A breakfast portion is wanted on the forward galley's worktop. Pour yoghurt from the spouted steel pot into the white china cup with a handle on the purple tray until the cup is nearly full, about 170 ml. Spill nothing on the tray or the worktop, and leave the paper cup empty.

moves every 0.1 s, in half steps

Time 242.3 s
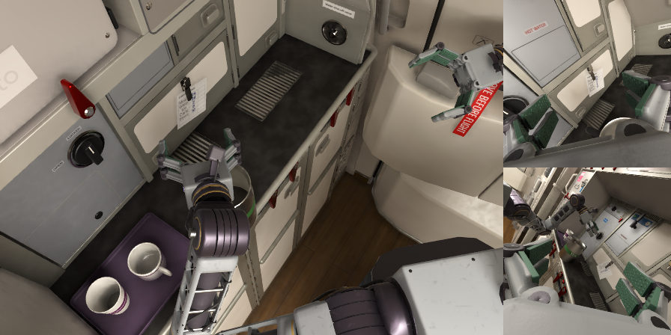C561 R581658384406507466466459585112e690731372 L464657354471530591596511527112e459728260

R503498497 L503496497
R503492497 L503490497
R504478499e498480501 L504478499e498480500
R504460499e498464501 L504460499e500462500
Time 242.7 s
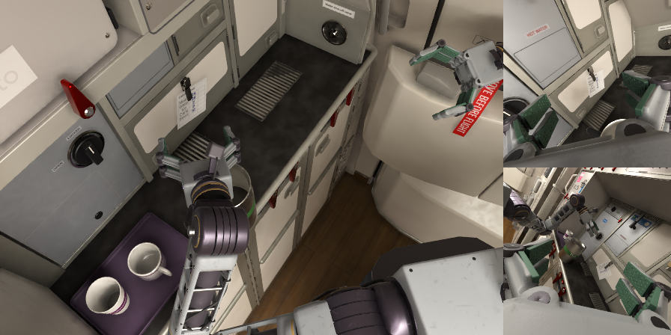C561 R581655384406507466466459585112e690730373 L464654354471531591596511527112e458726261

R503446497e498452501 L505446497e498450500
R503450497e498454501 L503448495e498450500
R503452497e498456501 L503452497e498454500
R503458497e498460500 L502458499e500460500
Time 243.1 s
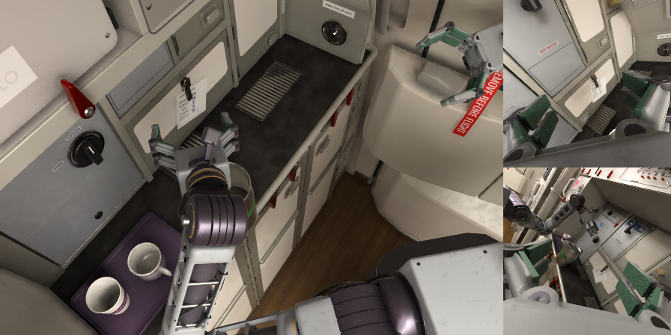C561 R581644384406507466466459585112e689719373 L464643354471531591596511527112e458715261

R502470499e501468494 L502470499e505472497
R504486499e501484494 L502484499e507488496
L505494497
L505500497
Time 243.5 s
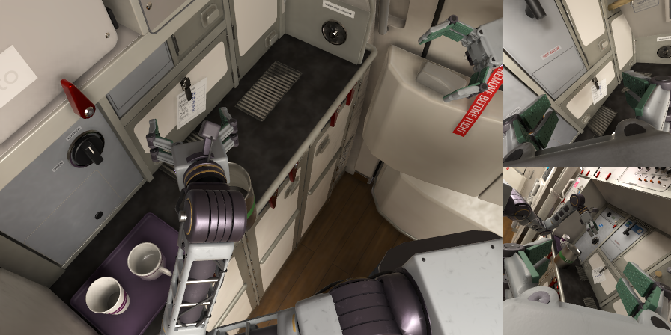C561 R581642384406508466466459585112e690715372 L464641354471531591596511527112e459712260

hold
hold
R500494492 L504496501500498500500
R494492482499502498500 L505496505498492500500
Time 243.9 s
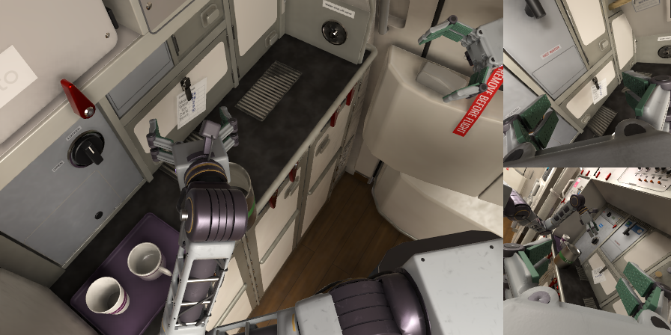C561 R580641383406508466466459585112e690715372 L464641355470531590595511528112e459711260

R487488470497502495500 L505498514496486499500
R482486458496502493500 L505502522495480497500
R474484446494504492500 L505506530493474496500
R470480439494504490500 L505508536491470496500
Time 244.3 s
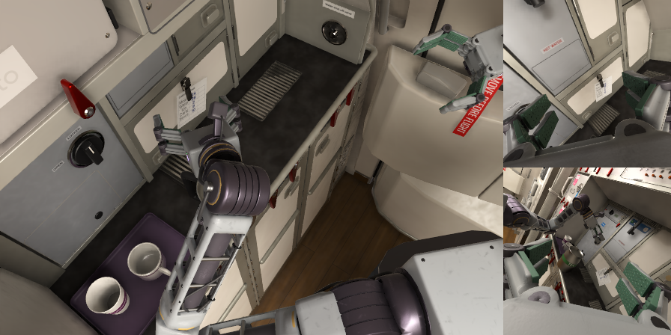C561 R575639374406512468466465587112e689711374 L464643361456536582590510543112e455701260

R467478434493504488500 L505510536491468494500
R465478432493506488500 L505514536492466492493
R466478430492506490500 L506518534492466492500
R465478432492504490500 L506520532492466492484
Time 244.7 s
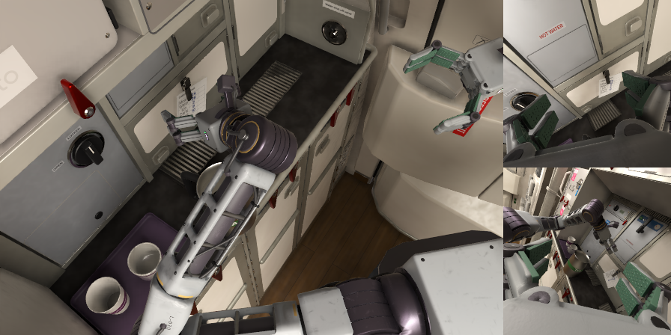C561 R566634359406519471467473590112e687700379 L465647370440545566576509564112e451680264

R465478432492504490500 L507520531492466490500
R465476432492504490500 L507524529493468488472
R465476432492506490500 L508528525495468488500
R466478430492506490500 L507532522494466490460
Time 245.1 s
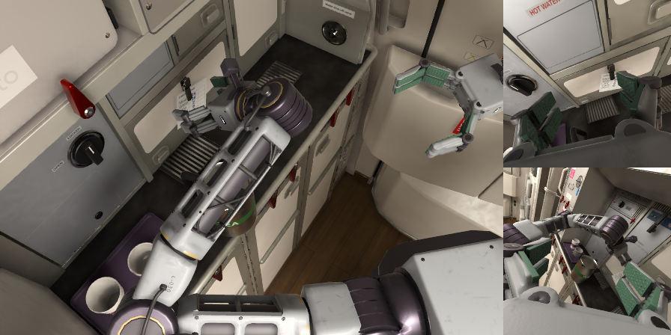C561 R557630345407525473468481593112e680686383 L466654376429553547558507581091e451660271

R465478432492504490500 L505532520495468488470
R465478434492504490500 L504534516495468486475
R465478432490504489500 L503536511497468487500
R466478430490506489500 L504538509499468489483
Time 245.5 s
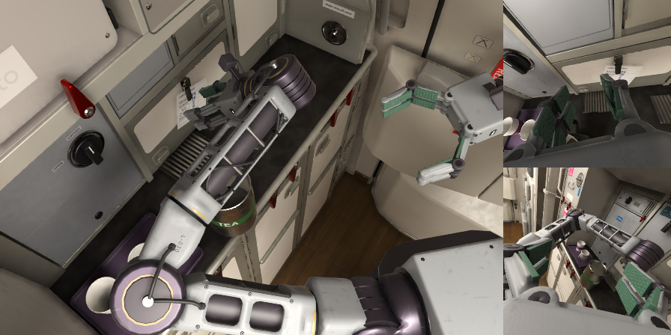C561 R549626331408531474470491595112e671671385 L466662380426561527537505593054e455646280

R465478432492506490500e443438496 L505536505499466489500e520458542
R469478435492504490500 L504536501499466489490e524454537
R473480444494504492500 L501536496500466492500e525456531
R481484454495504495500 L501534494502466492500e525462531
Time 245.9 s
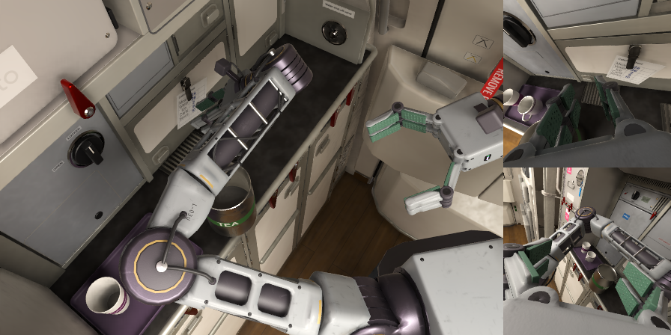C561 R541622318410536476474498596112e659657383 L465672381426567507512504599038e460637288

R488488466497502495500 L502530492501466494500e525466531
R495490480 L500528492501464494500e526466529
R500494492498500500500 L499528489501464494500e526468529
L499526489503464497497e526470527
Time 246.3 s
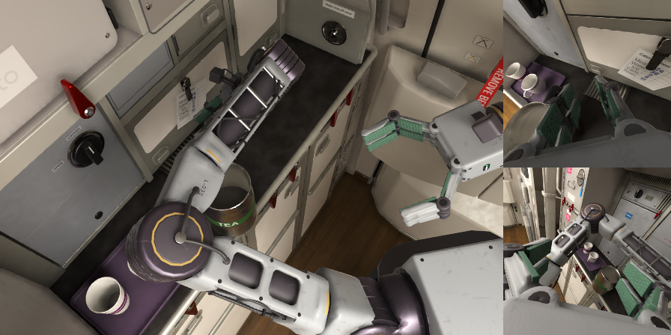C561 R539620315410538476474500597112e655653382 L465679379430570488485502599038e465630294

L499524487502466499500e526472527
L498522485502466499500e528474528
L498518485502464499500e528474528
L498516485500464500500e528478530
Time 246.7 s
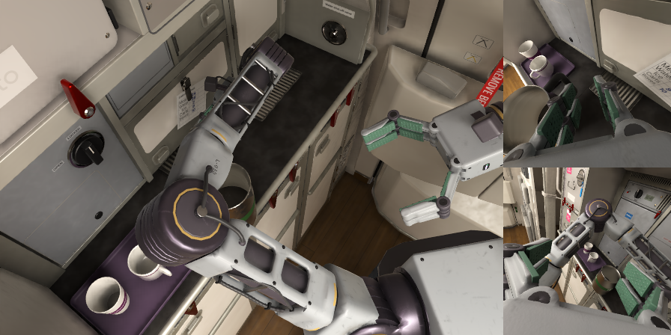C561 R539621315410538476474500597112e655653382 L464684377435571472462501592035e471624298

L496514484500464500500e519490530
L496514484502464500500
L498512485501466502500
L498510485500466502500
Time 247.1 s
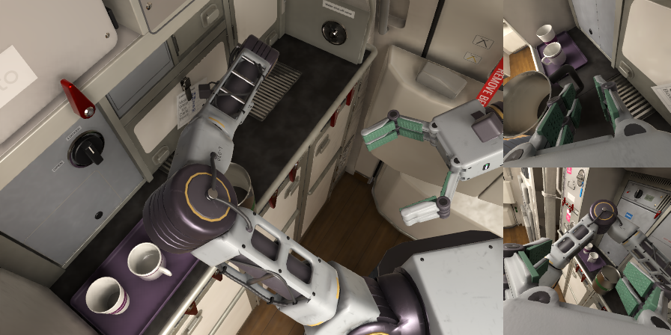C561 R539621315410538476474500597112e655653382 L462688374446571454436500577035e474623303

L496508484500466502500
L498506485500466502500
L499504487500470502500
L499502489500476502500
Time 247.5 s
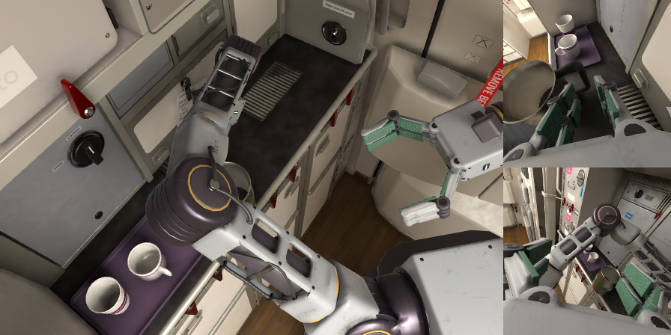C561 R539621315410538476474500597112e655653382 L461690372458570442419500559035e474625307

L500500492500484502500
L501500494500492500500
L503498497500496500500
L503496497
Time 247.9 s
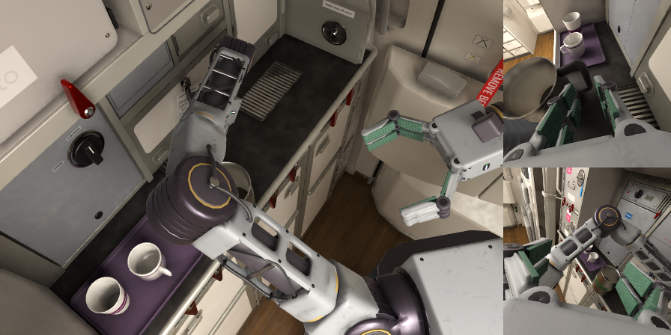C561 R539621315410537476474500597112e655653382 L460691371461570440416500554035e473625308

hold
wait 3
R505496495 L505494495
hold
R505496495 L505494495
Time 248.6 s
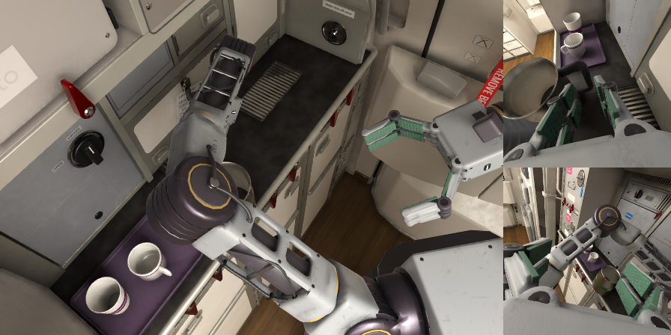C561 R540620314410537476474500597112e655653382 L461690371461570440416500554035e473625307

hold
hold
L498504493498500501500
L492512490498498501500
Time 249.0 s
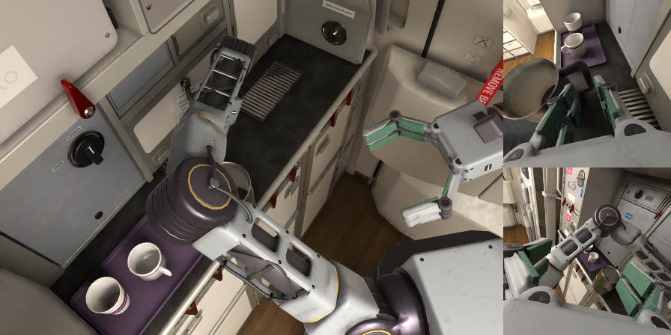C561 R540620314410537476474500597112e655653382 L460691370461569439416500554035e473625307

L488520483493492504500e502506515
L485526476490490508500e507504520
L483530469490492506500e500508510
L482530465495496503500e488512497
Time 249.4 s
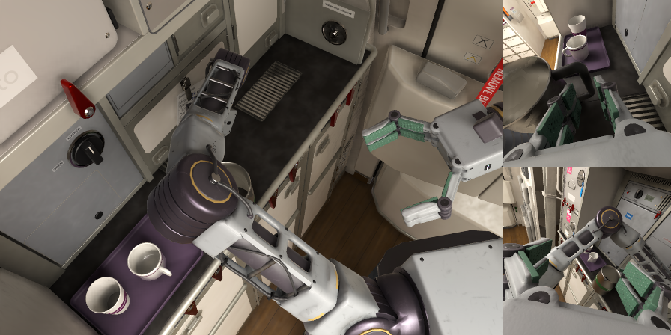C561 R540620314410538476474500597112e655653382 L457696366462564434413500550035e473626309

L482528465
L486524466
L487522468
L492518475500498500500e499500498
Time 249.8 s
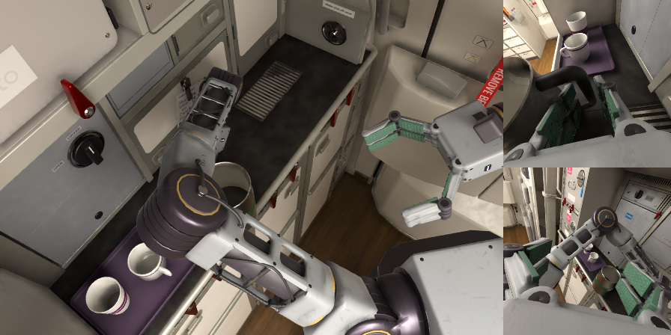C561 R540620314410538476474500597112e655653382 L452703359462563432413500549035e469629304

L494512482e509490504
L497506487e511488507
hold
hold
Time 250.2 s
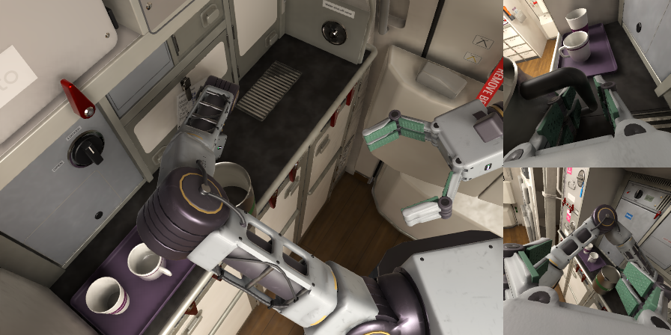C561 R540620314410537476474500597112e656653382 L451706356463563432412500548035e471626303

hold
L503496497500500500465
hold
hold
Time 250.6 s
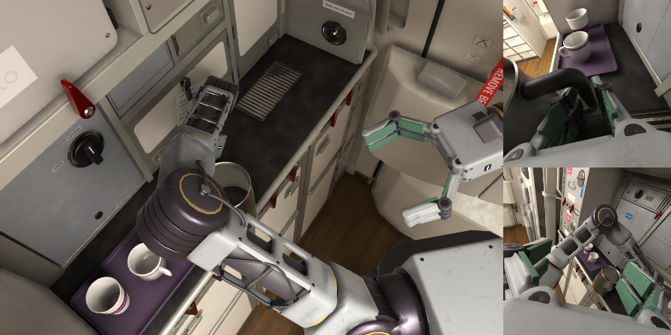C561 R540620314410538476474500597112e656653382 L451706356463563432412500548020e470626303

hold
hold
hold
L502492499
L502486499
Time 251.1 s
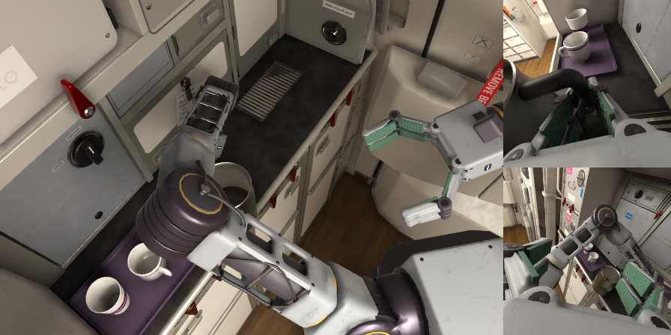C561 R540620314410537476474500597112e656653382 L451706356462563432412500548017e471626303

L504474499
L505462497
R505496495 L505460497
L507464498
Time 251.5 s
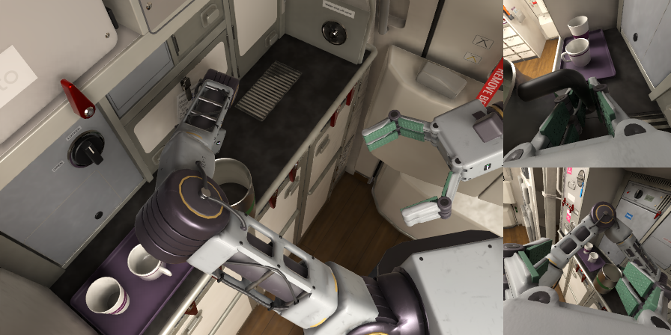C561 R540620314410537476474500597112e656653382 L451700356462563432412498548017e471624301

L507476498
L504486499
hold
L502492499497500495500
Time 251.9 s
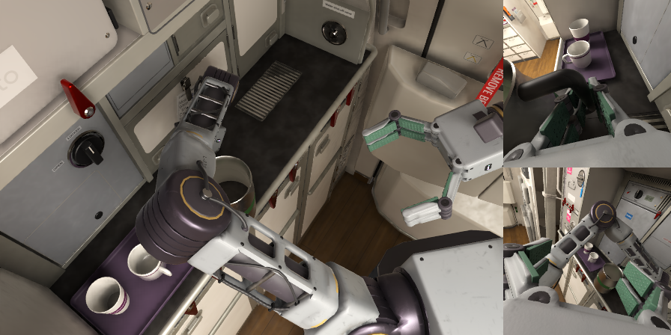C561 R540620314410538476474500597112e656653382 L451699356462563432412498548017e472624301

hold
L505492497498500493500
hold
hold
L505492497497500495500
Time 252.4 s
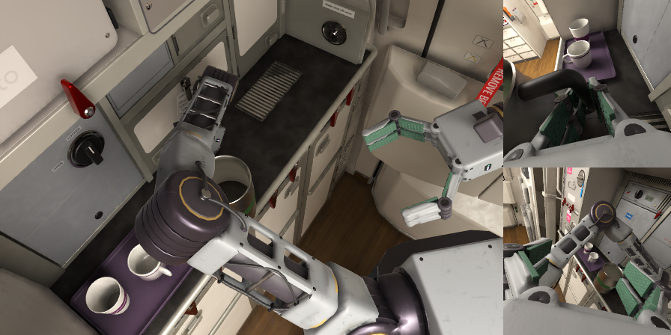C561 R540620314410538476474500597112e656653382 L451698356462563432412499548017e471624301

hold
L504490501497504495500
L503484505497508495500
L504476509499512496500
L505468514499516496500
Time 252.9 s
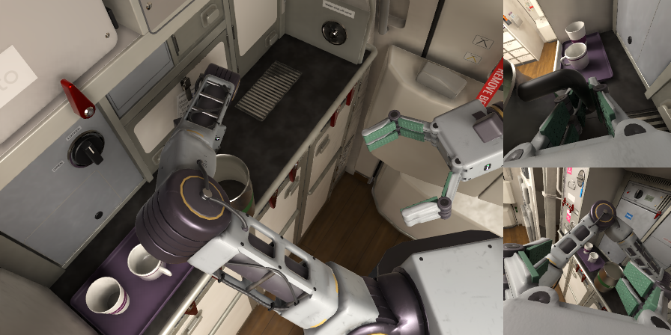C561 R540620314410538476474500597112e656653382 L451697358459563434415500553017e472623301

L504462517499524496500
L503458519499528496500
L503456521499532496500
L503456519499534496500
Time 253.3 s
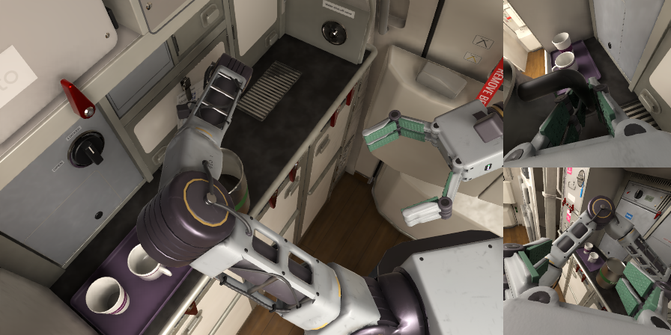C561 R540620314410537476474500597112e656653382 L450690362448564443426499567017e474620298

L504456517500534498500
L505454514504532501500e510482476
L507450512507532504500e510482469
L510448509509530506500
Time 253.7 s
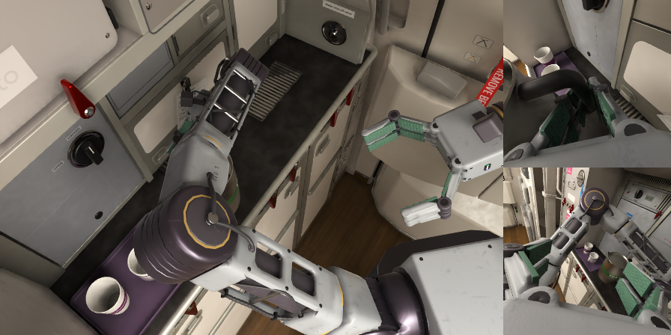C561 R540620314410538476474500597112e656653382 L450681366432564464449493586017e475616290

L511448505511528507500
L510448502513528507500
L508448500515528506500
L509448496517526506500
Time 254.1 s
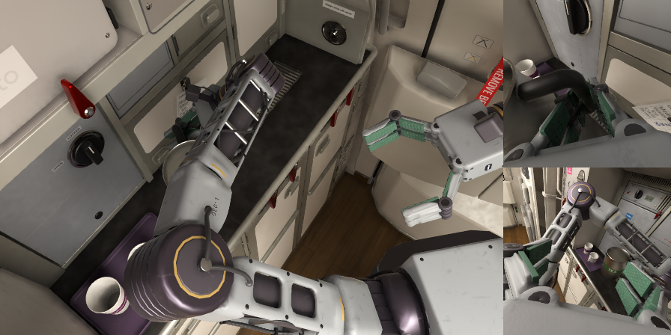C561 R540620314410537476474500597112e656653382 L452671368422561489470478593017e473616277

L510450494519524507500
L510450492519522507500
L509450488519522505500
L510450486519522505500e476548440
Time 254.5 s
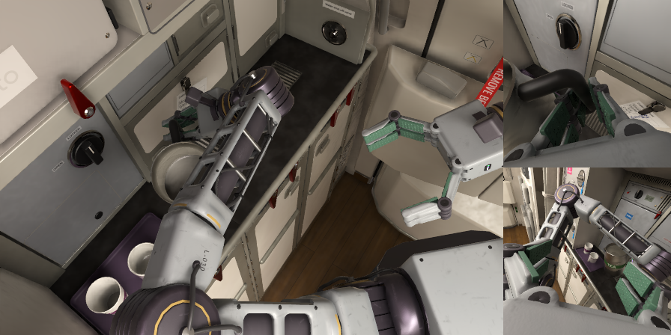C561 R540620314410537476474500597112e656653382 L453661367419556515490460591017e469622262

L510456486517520504500e473552450
L508462485516516502500e487538453
L507464487516516502500e502520451
L508468485514514503500e509514449
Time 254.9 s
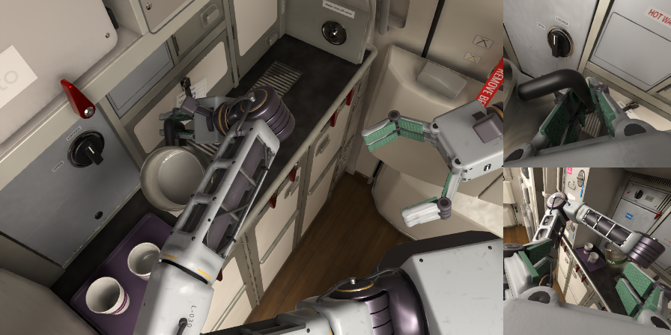C561 R539620314410538476474500597112e656653382 L454654364421550536504446584017e466633249

L508464483514514503500e516508444
L507466481513514499500e521508439
L505466479515516500500e524514438
L503466478516516500500e520524437
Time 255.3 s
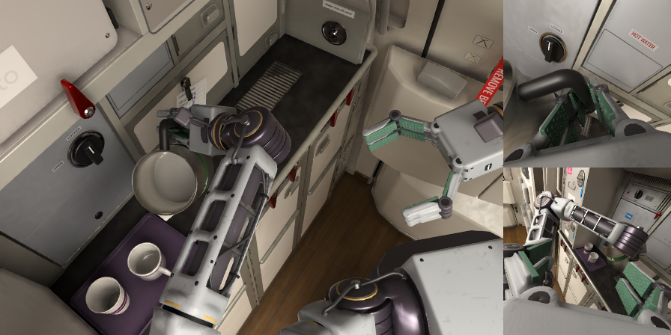C561 R540620314410537476474500597112e656653382 L454648361426544551514435575017e470636235

L501466478516516500500
L502466476517516498500
L502468476517516496500
L500466473517516496500
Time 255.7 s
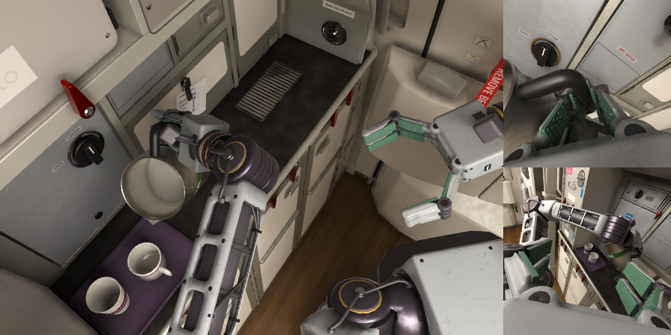C561 R539620314410538476474500597112e656653382 L453642357434536567521424562017e475645222

L499464473519518497500
L495464470522520495500
L494464468522522493500
L490464465520524493500
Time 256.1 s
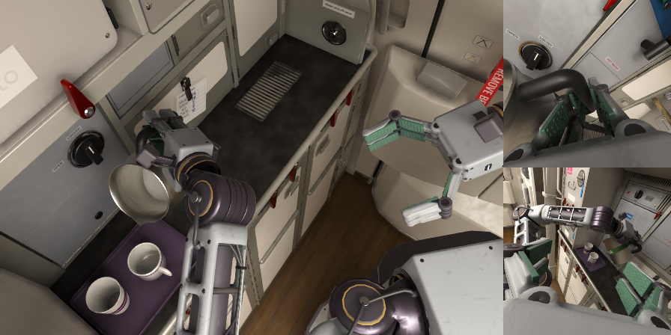C561 R540620314410537476474500597112e656653382 L452636351448525581526414543017e481658210

L490466467518522492500
L489470470516520494500
L491476477513516497500e493562496
Re496500499 L496480483508512500500e486556505
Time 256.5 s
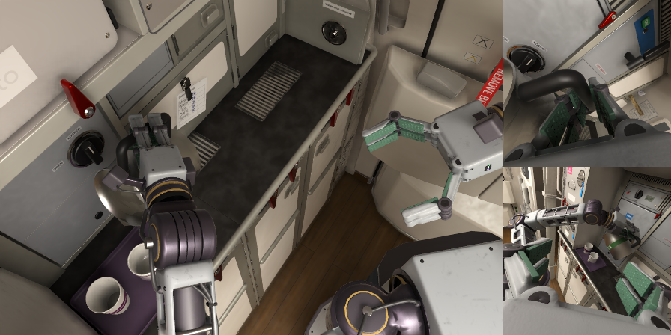C561 R540620314410537476474500597112e656653382 L448631345462516591527408528017e484671206

L500486490502508500500
L501490494500504500500
L505492497501502502500
L507492496
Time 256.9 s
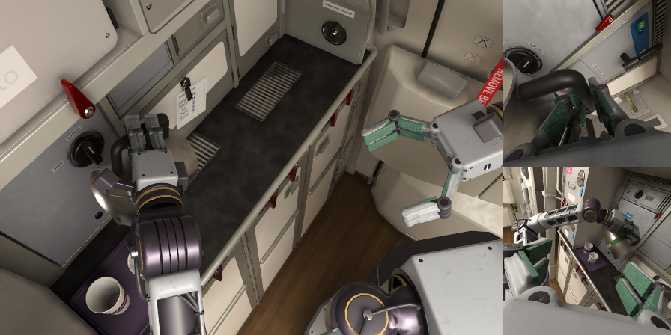C561 R540620314410538476474500597112e656653382 L447630344466515593528407525017e483675207

hold
hold
L503494497502500500500
hold
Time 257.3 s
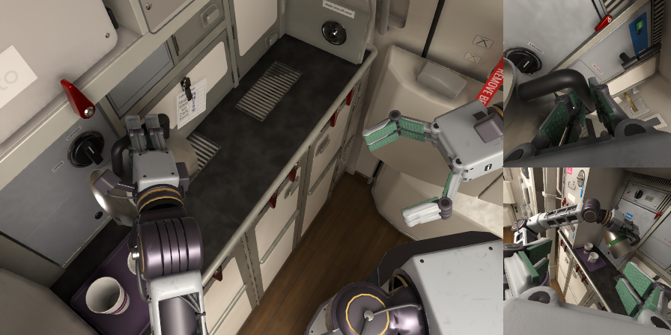C561 R540620314410538476474500597112e656653382 L448629344466514593528407525017e483675207

hold
R505502497 L505498497500500502500
R505514497e498516500 L505510497e497514503
R505526497e498530500 L505522497e495530503
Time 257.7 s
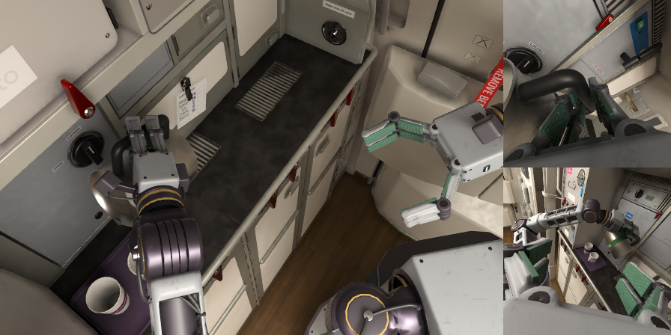C561 R540622314410537476474500597112e656654382 L447631344466514593529407524017e483676206

R505540497e496544499 L505536497e495542503
R505544497e498548501 L505540497e498546501
R505546497e498546501 L505542497e500542500
R505538497e500540500 L505534497e500536500
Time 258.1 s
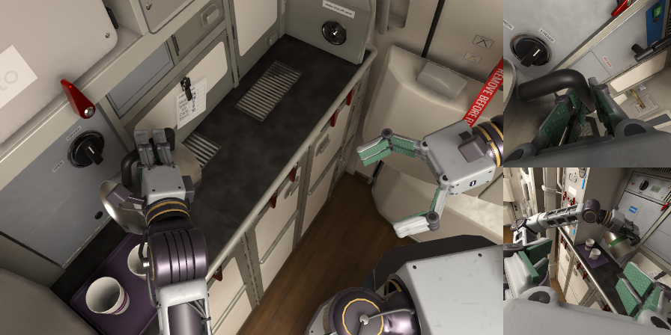C561 R540632314410538476474500597112e656664382 L448642344466514593529407524017e484686206

R505536497e498540500 L505530495e498538501
R505538497e496542499 L505532495e495542503
R505536497e496542499 L503532497e495540503
R505540497e496544499 L502538499e498542501
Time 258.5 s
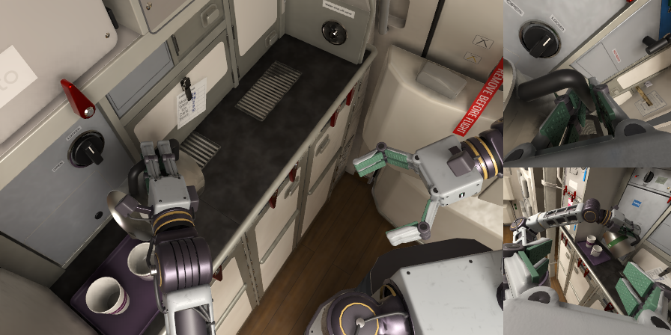C561 R540641314410537476474500597112e656673382 L448650344466514593529407525017e484695206

R502540499e496546499 L505538497e497544503
R502540499e496544499 L505536497e497544503
R505542497e498546500 L505536497e498544501
R505544495e498546501 L505538497e498544501
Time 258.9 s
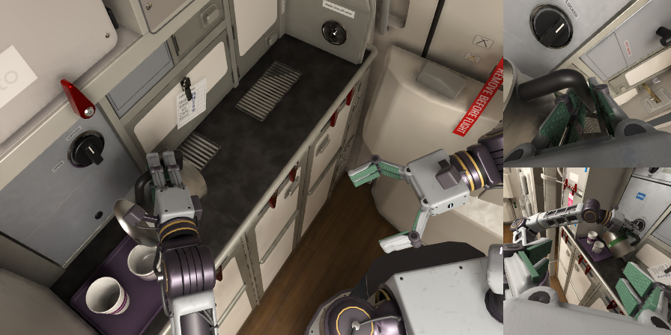C561 R540651314410538476474500597112e656683382 L448660344466514593529407524017e484705206

R505536497e498540500 L505534497e498540501
R505532497e496538499 L503530497e495538503
R505530497e494538499 L503526497e493538504
R505520497e494528499 L505514497e492528506
